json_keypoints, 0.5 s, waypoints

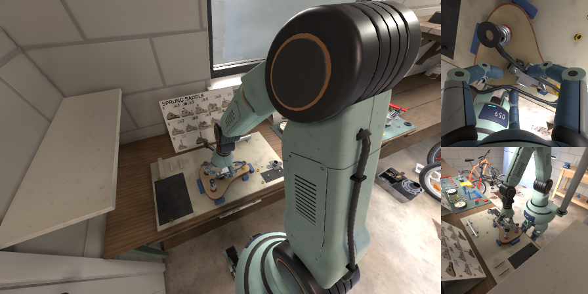R 366 57 109, 2 9 -100, -1 -100 -9, 47, tips 0 -30 133, 28 15 133, -28 15 133. Base. Head -22 51. Camera 43 182 709, 59 -23 -77, -37 -93 0
{"arm": {"points": [363.4, 45.8, 228.4, 366.4, 90.0, 112.0, 365.9, 23.6, 105.9], "thumb": [0.0, -29.7, 132.7], "index": [28.4, 15.1, 133.3], "middle": [-28.3, 15.2, 133.2]}, "base": [0.0, 0.0, 0.000], "head": [-0.376, 0.886]}

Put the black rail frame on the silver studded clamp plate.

{"arm": {"points": [365.2, 47.4, 224.8, 366.3, 80.8, 106.7, 366.7, 29.1, 103.4], "thumb": [0.0, -29.6, 132.7], "index": [1.3, 11.1, 118.2], "middle": [-1.3, 11.2, 118.2]}, "head": [-0.375, 0.886]}
